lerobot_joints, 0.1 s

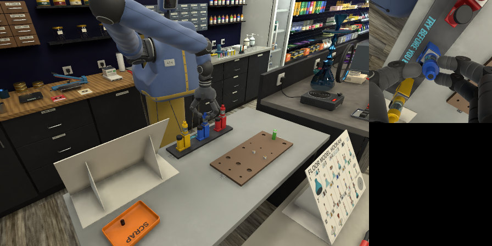R joints 118 22 -116 130 -63 11 151, 542 -29 136, 0 0 -100, 72 70 -1, 21, tips 0 -25 159, 15 19 160, -15 17 161. Torso joints 688. Base. Camera 1379 -538 640, -80 37 -48, 44 89 -5
{"j1.pos": 118.1, "j2.pos": 22.0, "j3.pos": -115.6, "j4.pos": 130.4, "j5.pos": -62.9, "j6.pos": 11.0, "j7.pos": 151.0, "grip.pos": 14, "thumb_x.pos": 0.0, "thumb_y.pos": -25.4, "thumb_z.pos": 158.7, "index_x.pos": 15.2, "index_y.pos": 19.3, "index_z.pos": 160.4, "middle_x.pos": -15.2, "middle_y.pos": 16.6, "middle_z.pos": 160.7, "t1.pos": 687.9, "forward.pos": 0.0, "left.pos": 0.0, "turn_left.pos": 0.0}

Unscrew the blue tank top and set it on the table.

{"j1.pos": 118.1, "j2.pos": 22.0, "j3.pos": -115.6, "j4.pos": 130.5, "j5.pos": -62.9, "j6.pos": 10.9, "j7.pos": 151.0, "grip.pos": 2, "thumb_x.pos": 0.0, "thumb_y.pos": -17.7, "thumb_z.pos": 156.3, "index_x.pos": 15.2, "index_y.pos": 12.5, "index_z.pos": 157.4, "middle_x.pos": -15.2, "middle_y.pos": 12.4, "middle_z.pos": 157.7, "t1.pos": 687.9, "forward.pos": 0.2, "left.pos": 0.0, "turn_left.pos": 0.0}
